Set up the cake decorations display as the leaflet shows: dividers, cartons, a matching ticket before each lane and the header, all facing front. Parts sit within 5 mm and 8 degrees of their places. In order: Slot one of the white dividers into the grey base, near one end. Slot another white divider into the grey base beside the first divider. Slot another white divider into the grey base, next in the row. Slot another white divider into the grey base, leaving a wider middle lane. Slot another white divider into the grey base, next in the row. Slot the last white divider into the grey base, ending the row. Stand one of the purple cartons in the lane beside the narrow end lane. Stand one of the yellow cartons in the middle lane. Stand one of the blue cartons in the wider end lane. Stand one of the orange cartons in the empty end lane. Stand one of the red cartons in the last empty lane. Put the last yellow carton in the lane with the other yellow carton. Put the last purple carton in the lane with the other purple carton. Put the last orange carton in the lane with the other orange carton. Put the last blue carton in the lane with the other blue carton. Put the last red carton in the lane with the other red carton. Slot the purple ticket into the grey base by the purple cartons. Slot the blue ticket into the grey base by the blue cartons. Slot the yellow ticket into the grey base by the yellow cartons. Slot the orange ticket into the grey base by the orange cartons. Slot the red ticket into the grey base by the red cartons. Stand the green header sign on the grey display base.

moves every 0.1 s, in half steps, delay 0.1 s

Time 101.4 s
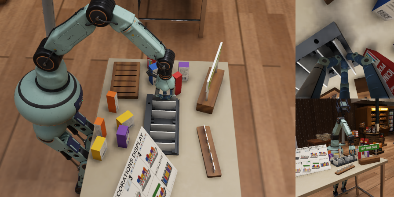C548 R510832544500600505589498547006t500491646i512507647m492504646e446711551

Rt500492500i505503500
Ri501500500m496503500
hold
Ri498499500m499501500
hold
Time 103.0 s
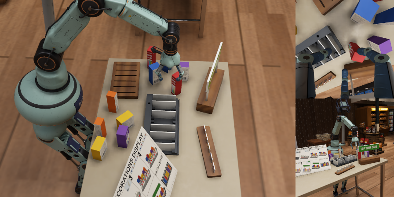C548 R517804557500600503588499547074t500455647i539522646m461522646e438703557

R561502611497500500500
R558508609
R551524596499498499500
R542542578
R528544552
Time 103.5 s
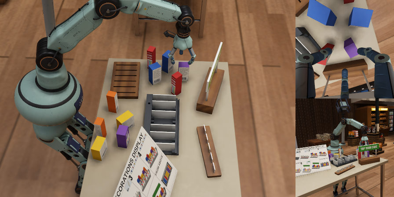C548 R532807585499600500588501548074t500455647i539522647m461523647e450715570

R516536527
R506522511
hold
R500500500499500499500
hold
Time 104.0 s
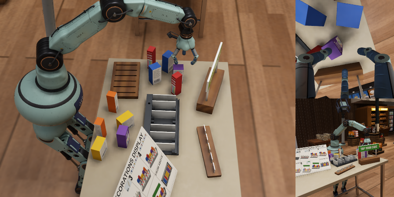C548 R535813591500600500588500548074t500455647i539522647m461523647e455723574

hold
R490500493
R478500486500498500500
R465498476
R457498473500498500500
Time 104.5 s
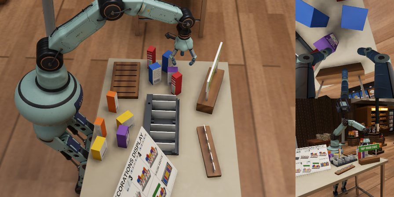C548 R532813589500600500587500549074t500455647i539522647m461523647e453720573

R462498477500498500500
R474500484500498500500
R487500491
hold
hold
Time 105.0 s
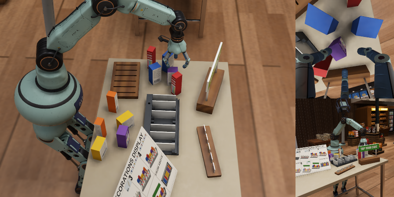C548 R525813584501600500587500550074t500455647i539522647m461523647e447713570

hold
R493500496
R487504491
R482510487
R482520487500500503500
R490528493
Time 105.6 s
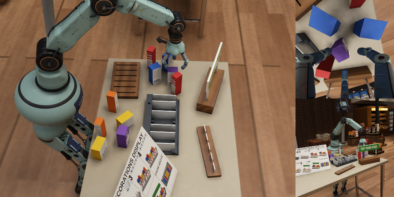C548 R522815582500600500587500550074t500455647i539522647m461523647e446711569

R496534499
R500528500
R500518500
R500508500
hold
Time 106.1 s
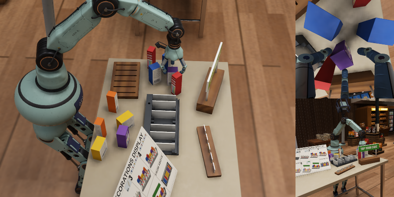C548 R521821582499600500587501550074t500455647i539522647m461523647e448713569

hold
Rt500505500i496498500m504497500
hold
Rt500505500i496498500m504497500
Rt500505500i496498500m504498500
Rt500505500i496498500m504498500
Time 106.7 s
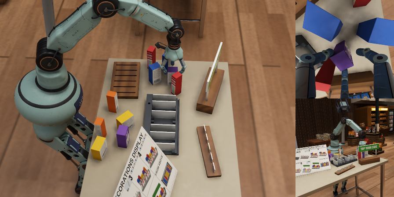C548 R521822582499600500587501550065t500460647i536520647m465520647e448713569

Rt500505500i496498500m504498500
Rt500501500i496497500m504497500
Rt500499500i496497500m500499500
Ri496497500m499500500
Ri496498500
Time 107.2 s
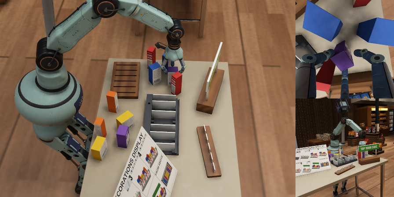C548 R521822582499600500587501550058t500461647i529517647m467519647e448713569

Ri495498500
Ri496498500
Ri496498500
Ri496497500
Ri496498500
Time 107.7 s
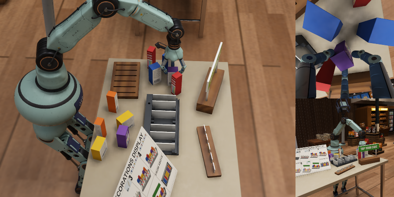C548 R521822582499600500587501550054t500461647i524514647m467520647e448713569

Ri496498500
Ri496498500
Ri496497500
Ri496497500
Ri496497500
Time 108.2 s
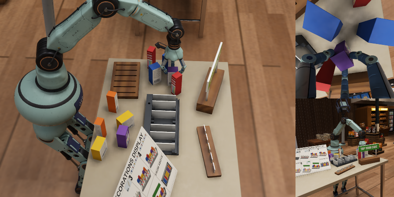C548 R521822582499600500587501550050t500461647i518510647m467520647e448713569

Ri495498500
Rt500504499i496498498m505497499
Rt500508498i492496495m510494497
Rt500512497i489494493m514492496
hold
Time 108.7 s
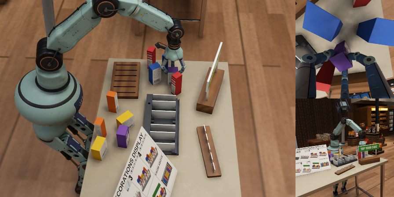C548 R521822582499600500587501550044t500463646i514508645m468519646e448713569

Ri491495496
Rt500509498i492495496
hold
Rm511492497
R500496500
R500488500
R500470500500502500500
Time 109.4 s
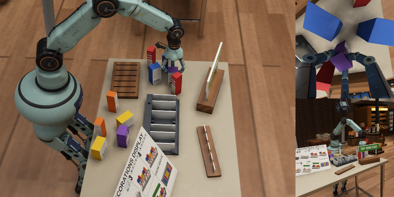C548 R521820582499600500587501550043t500464646i514508645m470519646e448713569

R500448500500506500500
R500422500500518500500
R500400500501534501500
R497390497500546503500
R492388490499554504500i492496496m510491496
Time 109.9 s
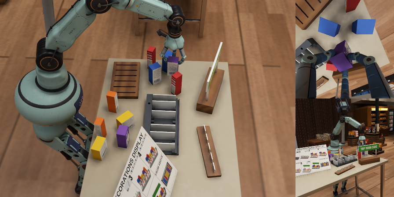C548 R521798581499600500596501528043t500464646i514508645m470519646e440706568

R476408473499558504500
R453442447499558504500
R435472426497558503500
R423488412497558503500
R425498401499558504500
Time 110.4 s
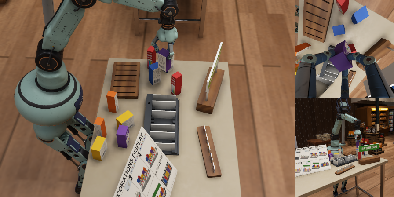C548 R509784568497600501597503478043t500464646i514508645m469518646e430698563

R442504394499558504500
R467518393496558504500
R497540401496558504500
R525560412496556504500
R541574421496554504500
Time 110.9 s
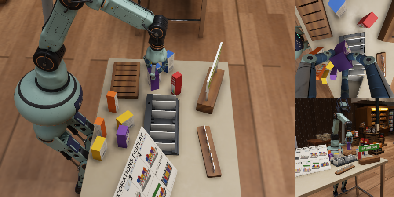C548 R500789541494600502570505429043t500464646i514508645m469518646e422693555

R540572437495546503500
R530552457496532502500
R517530475497520500500
R507512490t500510497i493496497
hold
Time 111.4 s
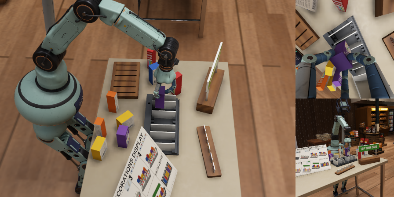C548 R507803528492600502543505410043t500464646i514508645m469518646e437703547

hold
R500502503500498497500
R499506501
R499512501499498499500
R499518501
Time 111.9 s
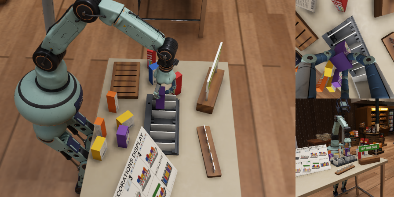C548 R507804528494600501544504411043t500464646i514508645m469518646e436703547

R499516501
R500512500
hold
hold
hold
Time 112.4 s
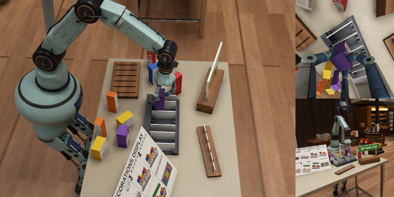C548 R507808528494600501545504411043t500464646i514508645m469518646e437704547

R500508500501500499500
R500518500
R500530500
R499536499
R497534500
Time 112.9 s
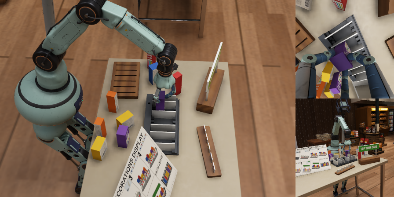C548 R507813528494600501545504411043t500464646i514508645m469518646e438705547

R496530502500500497500
R496522502
R494516500
R499510499
R500508500
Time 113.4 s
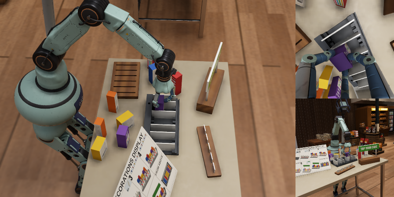C548 R506820528495600501545503411043t500464646i514508645m469518646e441707546

Ri494496497m510490496
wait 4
Rt500505499i497498499m505495499
Rt500501500i499500500m501500500
Rt500498500i502501500m498501500
Rt500496500i504502500m497502500
Rt500491500i514508500m492504500
Rt500491500i521512501m491504500
